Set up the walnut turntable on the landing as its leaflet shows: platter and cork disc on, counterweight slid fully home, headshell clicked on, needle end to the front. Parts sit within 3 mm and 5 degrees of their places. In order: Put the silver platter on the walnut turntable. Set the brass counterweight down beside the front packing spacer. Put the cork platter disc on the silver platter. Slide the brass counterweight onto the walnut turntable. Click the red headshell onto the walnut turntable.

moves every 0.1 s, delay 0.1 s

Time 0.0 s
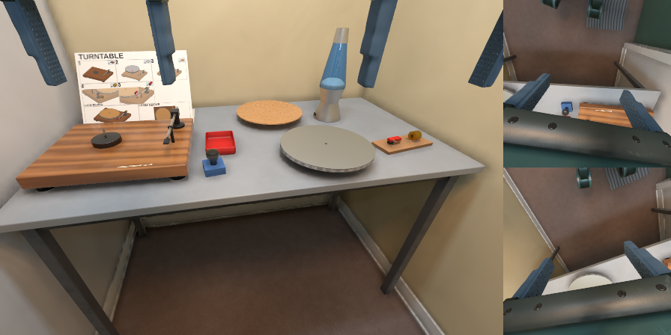C534 R543517315499600500400499498110e595483264 L461517319501600500400501498110e411479265 E499534

hold
B501497495
B502490483
B503482470
B503479464
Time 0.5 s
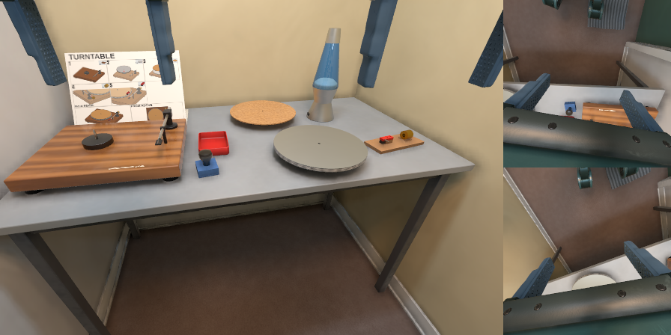C534 R543517315500600500400500498110e594483265 L461517319501600501400501498110e410479264 E499534

B503481468
B502489481
hold
hold
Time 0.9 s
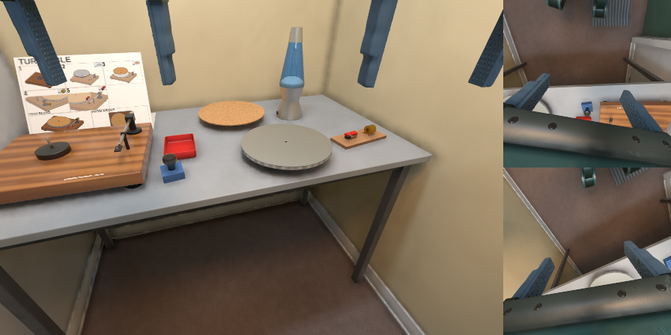C534 R543517315499600500400499498110e595483264 L461517319500600500400500498110e411479265 E499534

hold
hold
hold
hold
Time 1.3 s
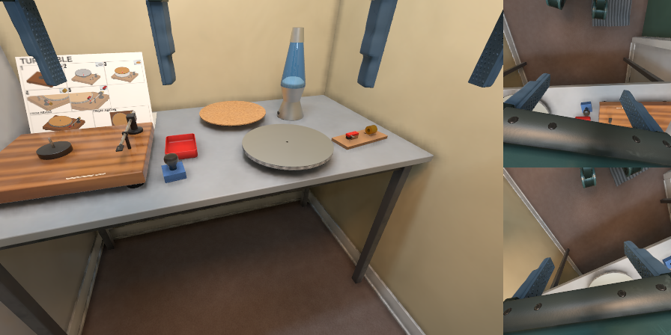C534 R543517315499600500400499498110e595483264 L461517319501600500400501498110e411479265 E499534

R499500500500501500460 L500501501500500500460
R498503502499503503500 L503504504500498498500e497505507
R495507506498506507500e506508508 L507509509500495495500e494510513
R490512510497512511500e510514513 L513517516499491491500
R487515512496516514500 L517522521498488488500
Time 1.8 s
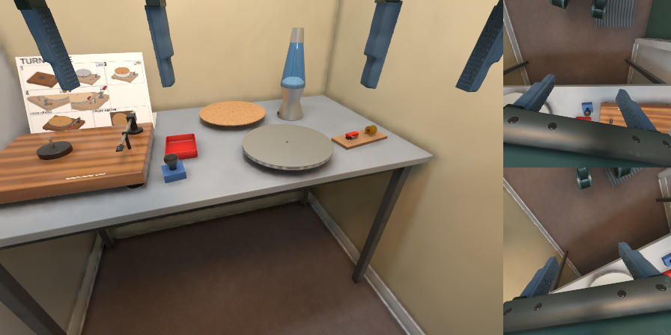C534 R542519316495600498400495503089e596484266 L463519321504600501400504495092e410481268 E499534

R485515513495518516500 L519524523498486486500
R485514514494518517500 L519525523498485486500
R484514514493518517500 L519525523498485486500
R485513514493519516500 L519524523497485486500
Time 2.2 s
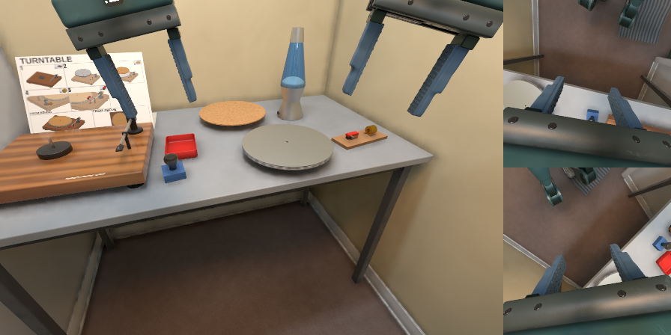C534 R536525322471596495408474529070e601490270 L471529331523597500406522475070e409487275 E499534

R485511513492519516500e509510503 L518523522496484487500
R486510513492519516500 L518522522496484487500
R487509513491518515500 L519522521496484486500
R487508513491518515500 L518522521496483486500e499512511
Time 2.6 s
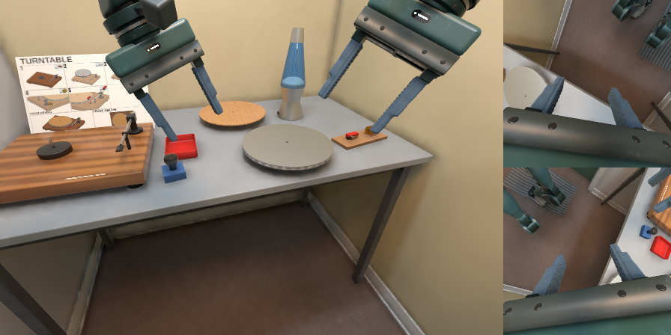C534 R529530328448585496429459557070e605496272 L479540341542591502421537452070e408493282 E499534

R487507514491518516500 L517521521495483487500
R488506513490518516500 L517521520494483487500
R489506513489518515500 L516522520493483487500
R489505513489518515500e507509499 L516521519493483486500
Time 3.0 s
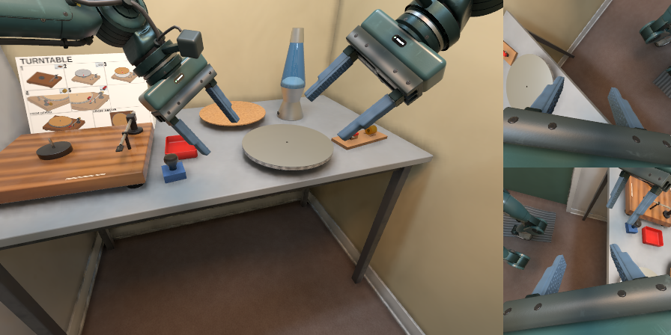C534 R524533334429571501458456579070e609501274 L487549350558581508444546431070e408499287 E499534

R490504513490518515500 L516520519493482486500
R491504513489518515500 L515520519493482486500
R492504513489517515500 L515520519492482486500
R493503513489517515500 L514520519491482485500
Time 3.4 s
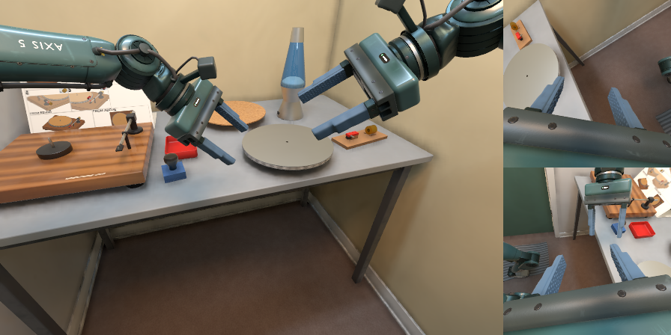C534 R520535339418557510486463592070e612505274 L492557357569571515470547417070e408506292 E499534

R494503512489517515500 L513519518491482485500
R494502511489517516500 L512518517491482485500
R495502510489516515500 L512517516490482485500
R496501510490516515500 L512517516490482485500
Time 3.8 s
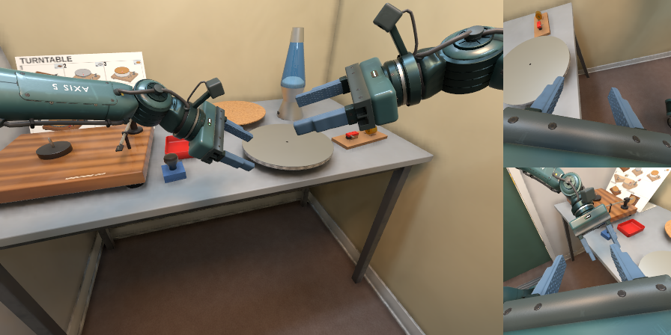C534 R517536345411538526521483596070e615510274 L499567366578556528508535407070e408515297 E499534

R496501509491515514500 L510516515490482484500
R497501507491515514500 L509515514489483484500
R498501507491515514500 L508513513489483484500
R499501506492514514500 L508512512490483484500
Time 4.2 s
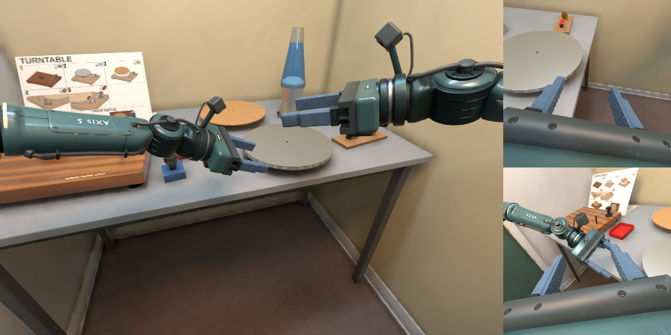C534 R515537348412525540542501591070e617515273 L503573372580544540536518408070e408526301 E499534

R499501506492513513500 L507511511489484483500
R500500505492513513500 L506510511489484483500
R500500505493513513500 L505508510489484483500
R502501505493513514500e504526506 L505507509489485482500
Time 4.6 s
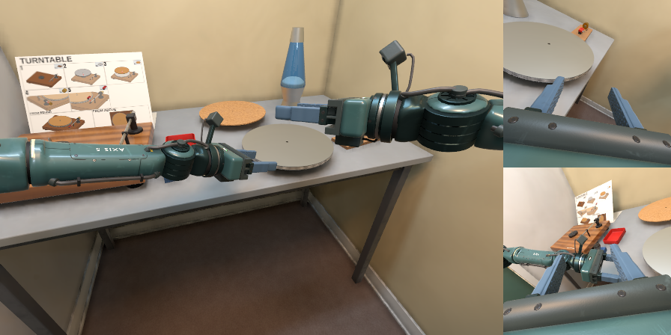C534 R515537351419513558559525577070e619521274 L507579378578531555561488422070e408538303 E499534

R502501506494513514500e502529508 L503506509489486482500e500544497
R503502507494513513500e500525509 L502505508489486482500e501546495
R503503508493513514500 L501504507489486481500e504542494
R504504509493513515500 L501502506490487481500
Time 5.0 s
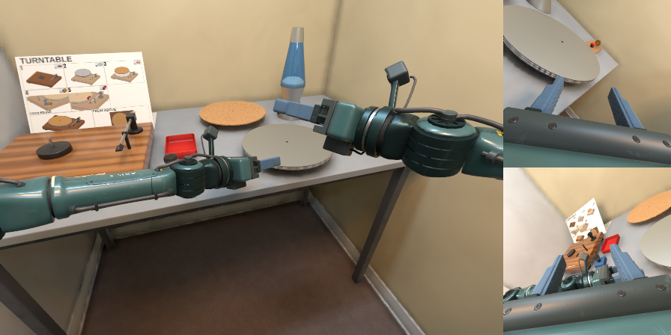C534 R516538354431504572566545561070e620531278 L508582382571522567569458441070e409556302 E499534

R505507512493513516500 L500501506490487481500
R506509514493513516500 L500501505489488480500
R506513517492513517500 L499501505489488480500
R507516519491513519500 L498500505489489480500
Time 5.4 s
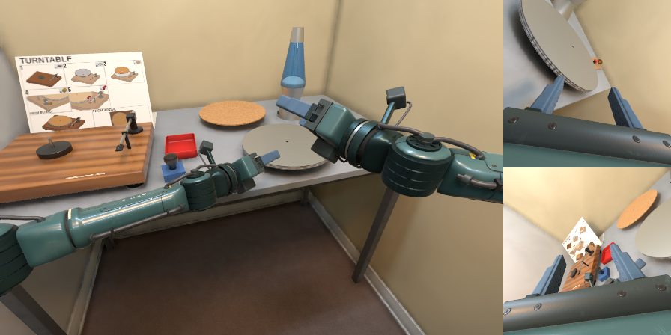C534 R518541359446498584563566542070e617540283 L508583384562514577562431463070e412571299 E499534

R508521521491514519500 L498499504490490481500
R508525521491514519500 L499500503490490481500
R508530522491514520500e483523514 L499500502491491482500
R508534522491514520500 L499500502491492483500
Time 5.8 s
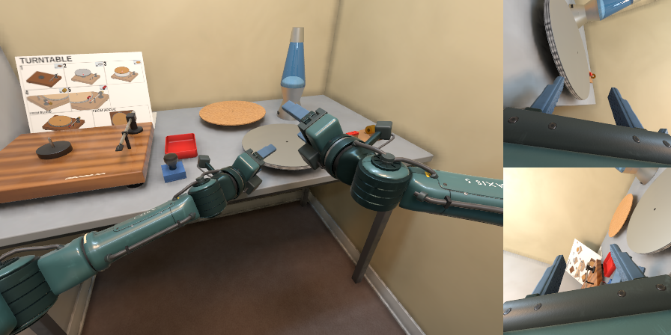C534 R522550368465498594547586520070e611550289 L507583386552511584543411485070e418583295 E499534

R508539521492514519500 L499499502492493484500
R509543520492514519500 L499500502492494484500
R509546517492515519500 L499501501493494485500
R508547514493514518500e478528505 L499501501493494486500
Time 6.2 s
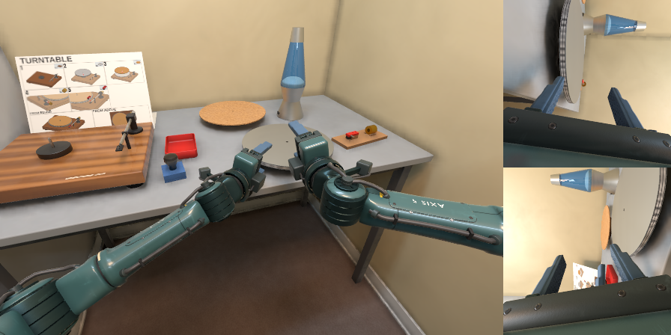C534 R525566377485503599521598501070e603562294 L507583386546510588520402500070e424591291 E499534

R506539510495511514500e483521503 L499500500495496489500
R504527506497508509500e489514501 L499500500497498493500
R502513502498504504500 L500500500498499497500
R501504501
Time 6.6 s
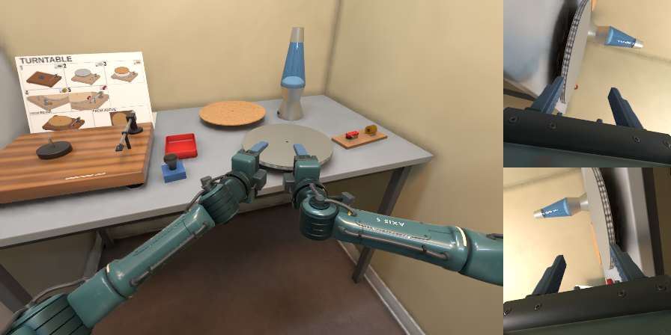C534 R528583381501509600499600491070e595572295 L506584386541510591503400509070e429595289 E499534

hold
R500500500500500500500
L500501501
R501502503 L503504505
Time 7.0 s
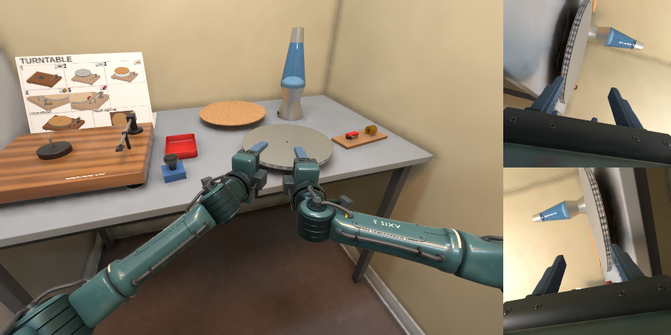C534 R528584382502510600498600490070e595573295 L506584387541510591502401510070e429595289 E499534

R502505508 L507508510
R504510515499500501500 L510513517
R506512519 L510516522500500501500
R506510520 L508513523
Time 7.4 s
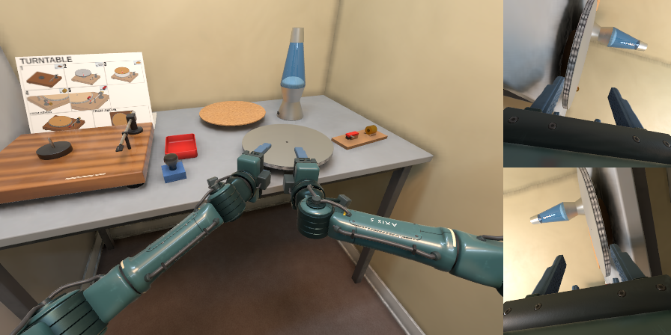C534 R530587386502510599497599490070e594573295 L510589392541510591503401510070e433595290 E499534

R505506519 L505507520
R504503519 L504503518
R504502518 L504502518
R504502517 L504501518
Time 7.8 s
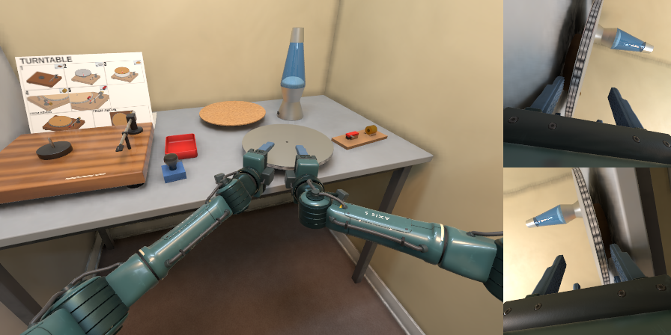C534 R532590395502510599497599490070e592574297 L512592401541510590503401510070e441592293 E499534

R504502516 L504502516
R503501513 L503502513
R502501509 L502501509
R501500504 L501500504
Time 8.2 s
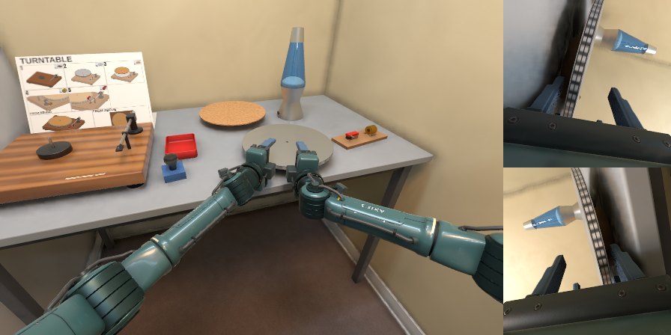C534 R533590401502510599497599490070e589573298 L513592407541511590503401510070e447587296 E499534

hold
hold
R500500500500500500460 L500500500500500500460
R500500500500500500460 L500500500500500500460
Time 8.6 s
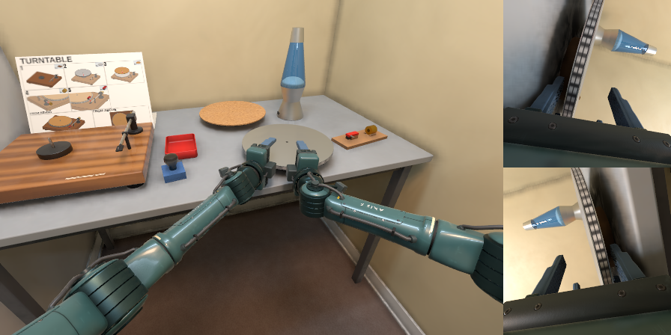C534 R533590402502510599497599490070e589573298 L514592408541511590503401510070e448587297 E499534

R500500500500500500460 L500500500500500500460
L500500500500500500460
L500500500500500500460
L500497500500500500460
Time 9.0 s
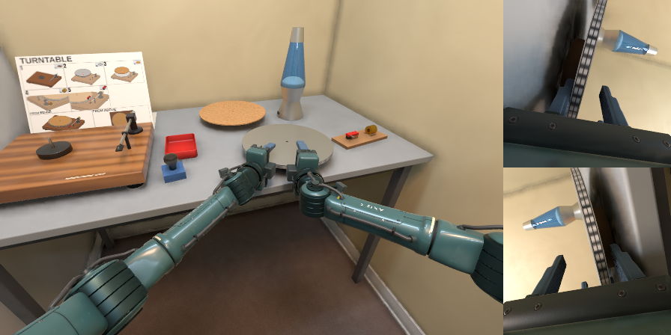C534 R533590402502510599497599490069e589573298 L513593408541511590504401510037e448587297 E499534

R500500500500500500460
R500500500500500500460
R500500500500500500460 L501499500
R500500500500500500462
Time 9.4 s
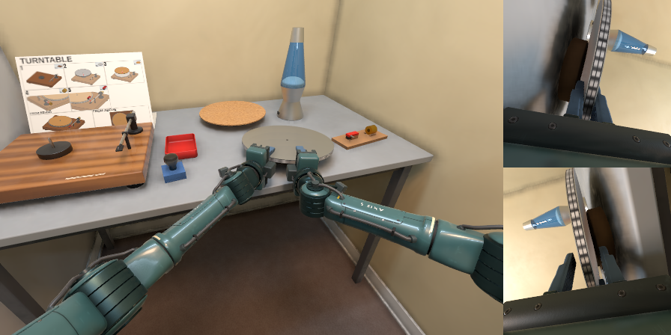C534 R534590402502510599497599490033e589573298 L513592408541510591504401510012e448587297 E499534

hold
hold
hold
hold
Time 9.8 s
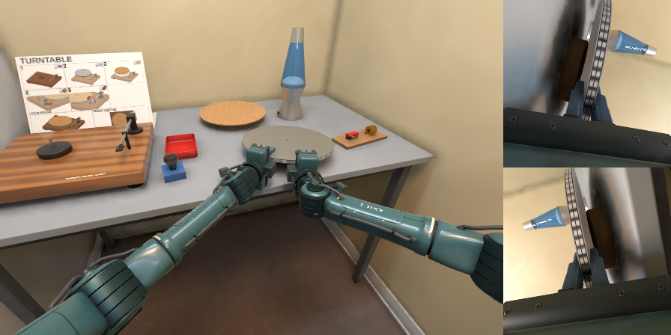C534 R534591402502510599497599490012e588573298 L513592408541511591503401510012e448587297 E499534

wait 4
R499498499
hold
hold
R499493499502500500500 L501495500503500500500
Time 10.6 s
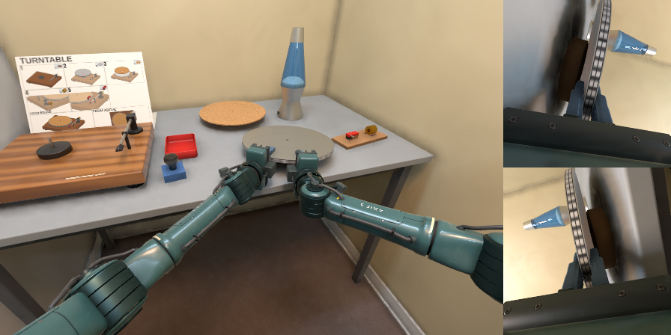C534 R534591402502510599497599490012e588573298 L513592408541511591503401510012e448587297 E499534

R498487499505500499500e501496501 L500488500505500499500
R495474497509500499500e501494502 L497476498509500498500
R491461494512500498500 L491462495513500498500
R484454490510499499500 L485456491511499498500
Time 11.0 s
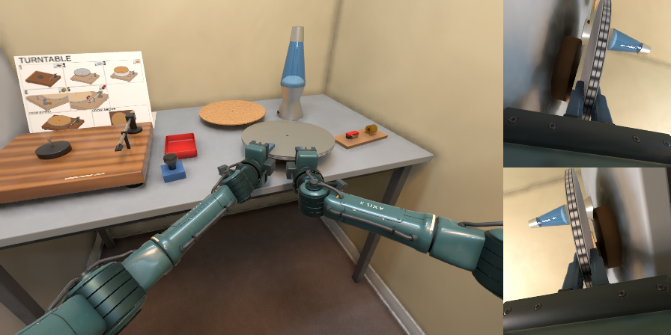C534 R533586401503505600499600495012e589572298 L513588407542505591501400505012e447587296 E499534

R479452488507499500500 L480455488
R476451486 L477454485506500500500
R477454485 L479458485
R483463489e493489507 L484468488
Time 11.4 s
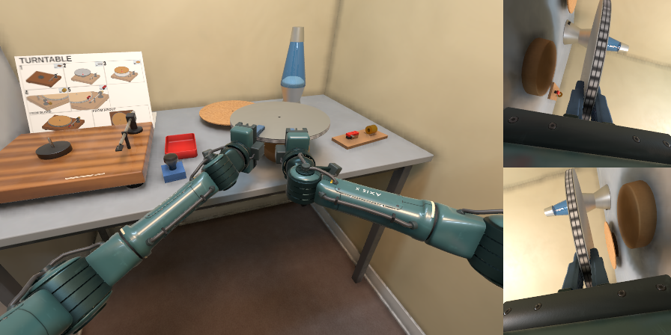C534 R524569396503501600501600499012e587568301 L504571402541501591500400501012e434586297 E499534

R488474493e495492505 L490479492
R494484496e497495503 L496489496
L499495498
R499493499
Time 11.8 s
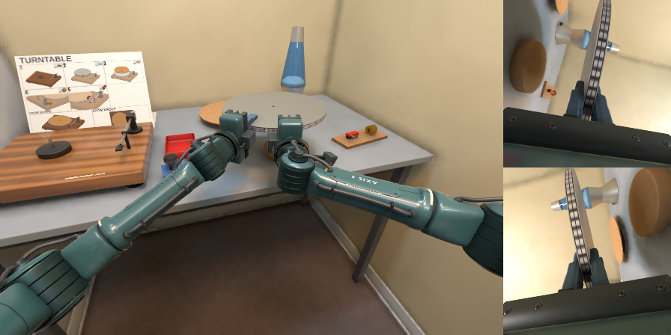C534 R520562393503500600501600500012e585564303 L500563400541500591499400500012e427582298 E499534

hold
B500500501
L501498498 B501502507
B504504518
B508507532
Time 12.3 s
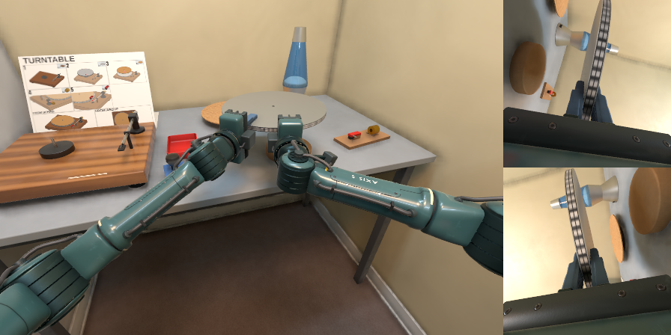C534 R520562393503500600501600500012e586564303 L500563400541500591500400500012e427582298 E499534

B510509544
L500499499 B512512555
B514514563
B515515570
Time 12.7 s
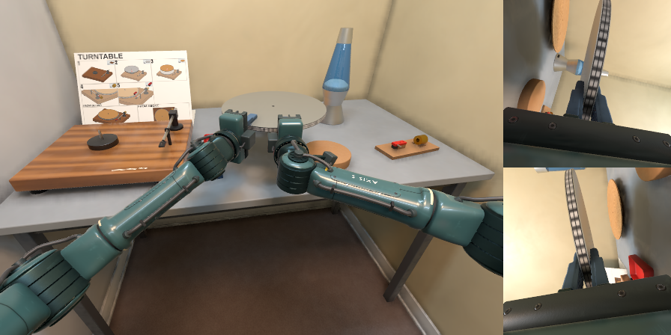C534 R520562393503500600501600500012e588564300 L500563400541500591500400500012e429582299 E499534

B516516574
B516517575
B516517574
B515516571
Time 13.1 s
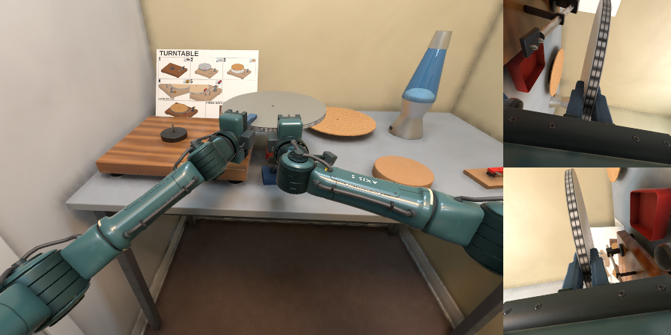C534 R520562393503500600501600500012e588564300 L500563400540500591500400500012e430582299 E499534

B514514566
B513512558
B511510549
B508508537
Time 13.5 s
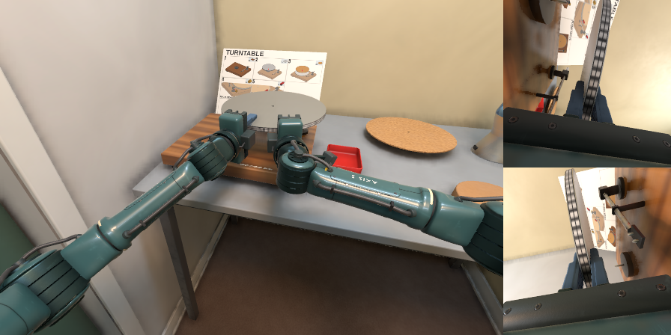C534 R520562393503500600501600500012e587564301 L500563400540500591500400500012e429582298 E499534

B505505525
B502502511
hold
hold
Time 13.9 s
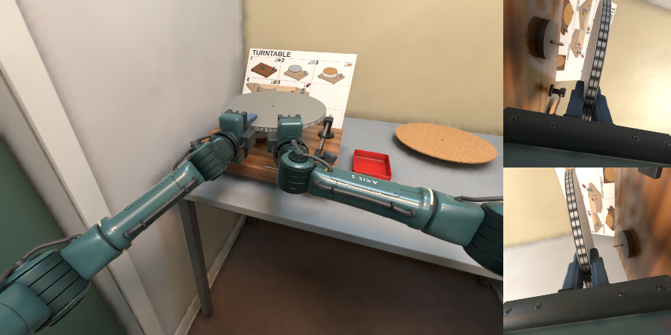C534 R520562393503500600501600500012e585564303 L500563400540500591499400500012e427582298 E499534

hold
hold
R493502502500502500500 L494504504500503500500
R484508507500505501500 L486509510500505501500
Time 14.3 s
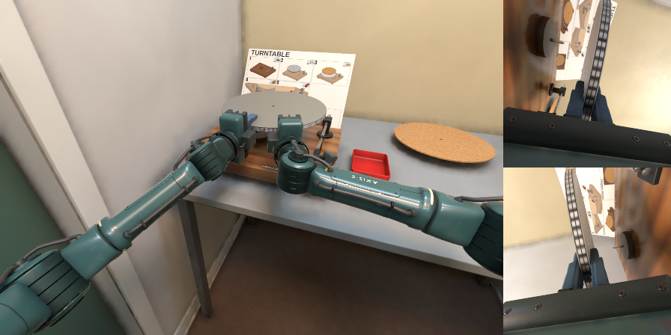C534 R520562393503500600501600500012e585564303 L500563400541500591499400500012e427582298 E499534

R472515513503508501500 L475516518503508501500
R466518516504509501500 L470519522504509501500
R469516513503508501500 L473518519503507501500
R478509508504505501500 L481511512504504501500
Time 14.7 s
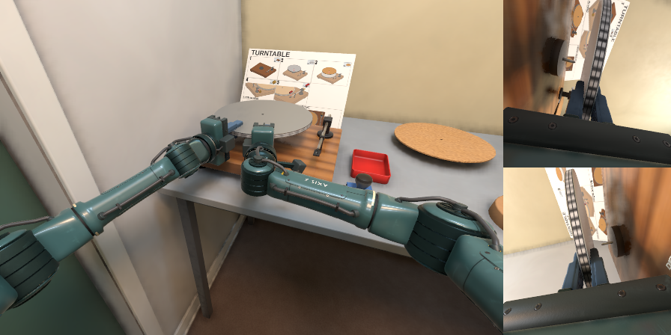C534 R508571399516503599500600497012e568568307 L488572408553503585501400503012e418574299 E499534

R490502502 L492504505
hold
R499495498
hold
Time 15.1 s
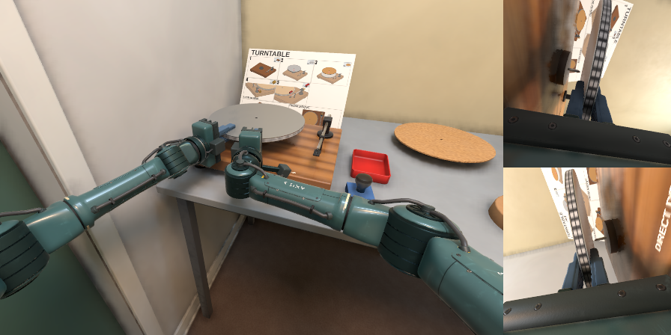C534 R504574401519503598499600497012e558569307 L485575410555503583501400503012e415570300 E499534

hold
R500496499 L501497501504500500500
R500497500505500499500 L502498502505500500500
R500498500506500499500 L502500502506499499500
R500500499 L502501501
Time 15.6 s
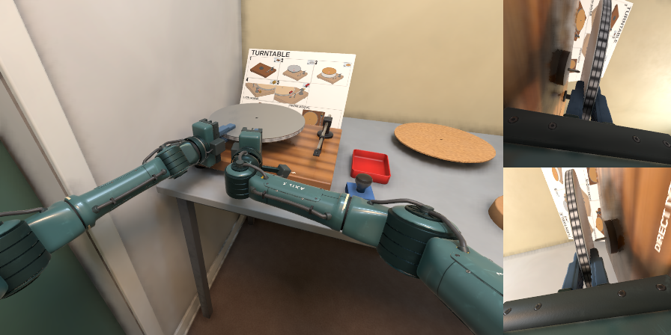C534 R504574402519502598499600498012e557569307 L485575411555502583501400501012e416570301 E499534

R500502499 L501503501504499500500
R499504498 L501505500
R499505498 L501506500
R499503498 L501504500
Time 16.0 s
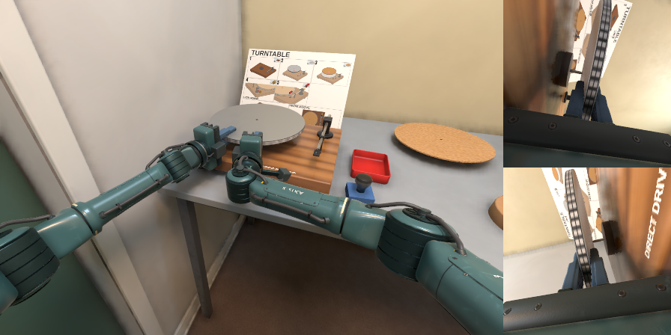C534 R504577402519500598500600500012e557571307 L485578411555500583501400500012e418573300 E499534

R499500498 L500501500
hold
hold
L501496500
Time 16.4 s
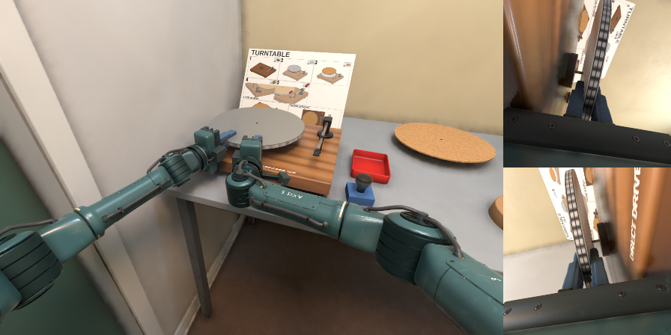C534 R504579402519501598499600500012e557572306 L485580411555501583501400500012e419575300 E499534

L501497500
R499500498 L501501500
R499505498 L501506500
R499507498502500500500e499502499 L500508500502499500500
R500505499 L500505499501499500500
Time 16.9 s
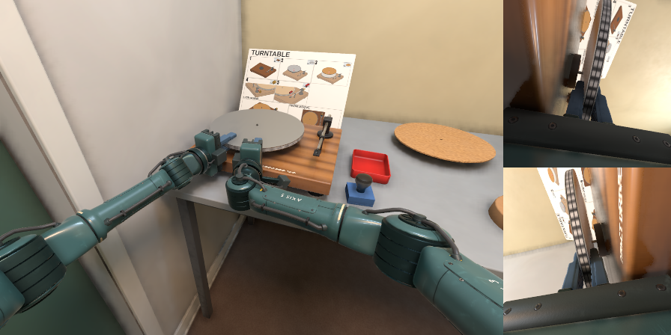C534 R505582402519501598500600500012e556572306 L485583411555501583501400500012e419576299 E499534

R500501499501499501500 L500502499501499500500
R501500500 L500501499501499500500
R501499499502500500500 L500499499
hold
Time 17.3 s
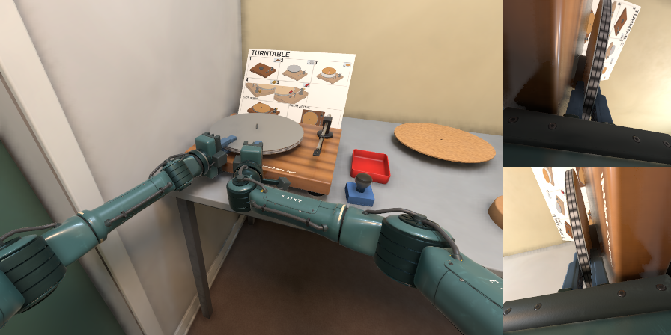C534 R505583402518503598499600498012e556572306 L485584411555503584502400502012e419576299 E499534

L500499499501500500500
hold
R500498500
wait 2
R500500500502500500510 L500499499501500500510
R500500500502500500505 L500499499501500500505
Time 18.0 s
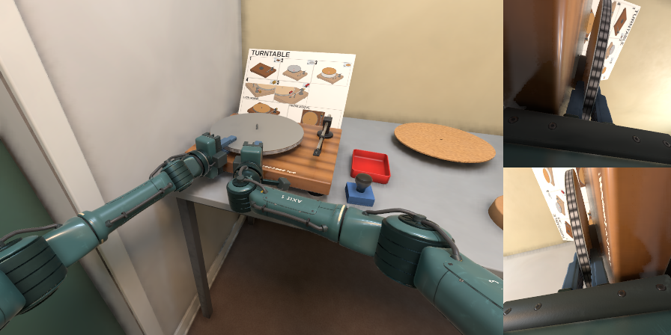C534 R505583402519502598499600498012e556573306 L485584411555503584502400502012e420576299 E499534

R500500499501500500500
hold
L499499499
R498500493 L497499493
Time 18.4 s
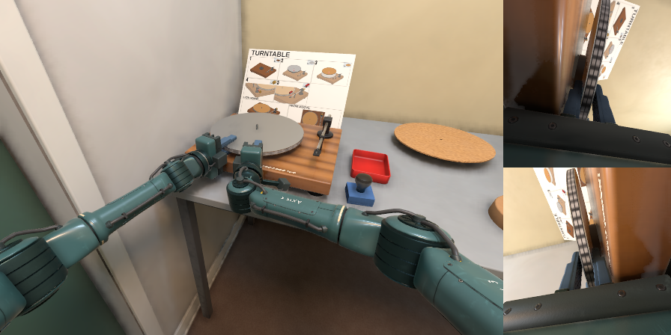C534 R505583402518501598499600499017e556573306 L485584411555502584502400501017e420577299 E499534

R495500486 L494499486
R490500476 L490499476
R487500468 L488499468
R487498465e505505497 L486497464
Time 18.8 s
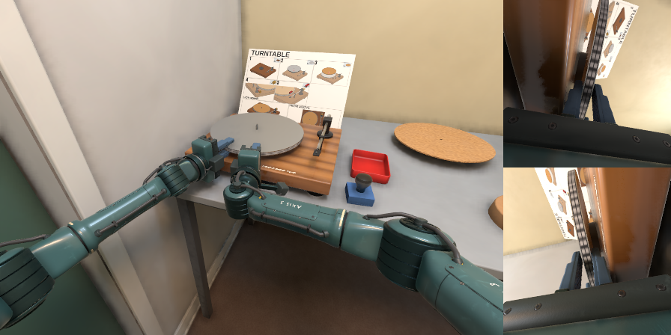C534 R503583398519501598499600499017e557574306 L484584407555502584502400501017e414580295 E499534

R490495468500498499500e507501499 L489494465501499500500
R500485481497495497500 L496483468502497501500
R510475495495493494500 L504471471502494503500
R519464507494490492500 L510460474503492504500
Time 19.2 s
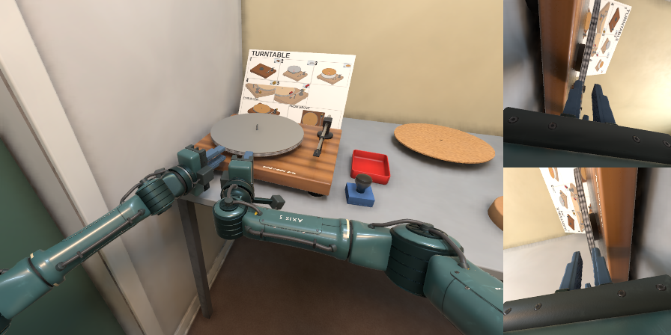C534 R499581384515503599501600497017e562575305 L479581391553502585502400500017e404586285 E499534

R521461512493489491500 L512458477503492503500
R518467511494490493500 L511465483503493502500
R512477507496493495500 L508476489502495502500
R507489504 L504488495
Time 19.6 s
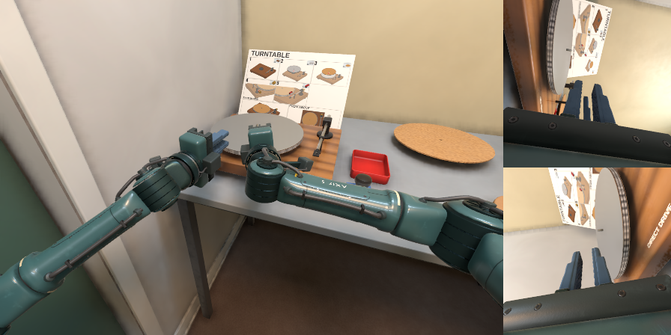C534 R506567387502510599512599490017e576565306 L482566382544501590507400497017e405587285 E499534

hold
L500500500
hold
hold
hold
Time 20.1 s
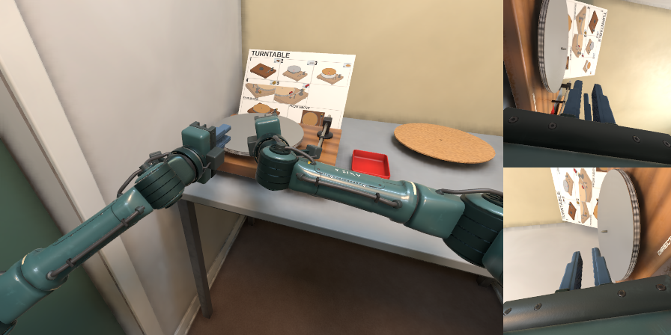C534 R508563389498512599516598488017e579563306 L484562380541500591509400496017e406587286 E499534

R501501500 L501500500
hold
R501501500
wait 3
B500499499
B501496496
